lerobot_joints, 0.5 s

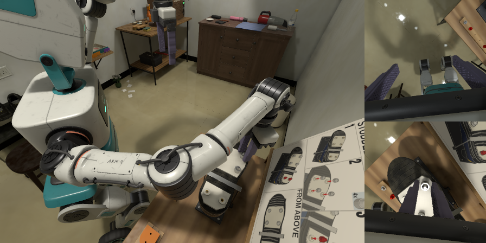R joints 109 38 -97 57 -80 102 -150, 576 -336 170, 0 1 -100, -18 -98 -1, 28. L joints 154 4 -134 58 -22 105 -143, 433 81 387, 0 0 -100, 0 -100 0, 128. Torso joints 205. Base. Camera 251 -575 660, 25 67 -70, 93 -36 0
{"right_j1.pos": 109.2, "right_j2.pos": 37.9, "right_j3.pos": -96.9, "right_j4.pos": 57.0, "right_j5.pos": -79.7, "right_j6.pos": 102.1, "right_j7.pos": -150.4, "right_grip.pos": 22, "left_j1.pos": 153.8, "left_j2.pos": 3.6, "left_j3.pos": -133.6, "left_j4.pos": 57.9, "left_j5.pos": -21.7, "left_j6.pos": 104.6, "left_j7.pos": -143.1, "left_grip.pos": 100, "t1.pos": 205.0, "forward.pos": 0.0, "left.pos": 0.0, "turn_left.pos": 0.0}

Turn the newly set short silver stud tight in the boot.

{"right_j1.pos": 109.2, "right_j2.pos": 37.9, "right_j3.pos": -97.0, "right_j4.pos": 57.0, "right_j5.pos": -79.7, "right_j6.pos": 102.1, "right_j7.pos": -150.2, "right_grip.pos": 8, "left_j1.pos": 153.8, "left_j2.pos": 3.6, "left_j3.pos": -133.5, "left_j4.pos": 57.9, "left_j5.pos": -21.7, "left_j6.pos": 104.6, "left_j7.pos": -143.1, "left_grip.pos": 100, "t1.pos": 205.0, "forward.pos": 0.0, "left.pos": 0.0, "turn_left.pos": 0.0}
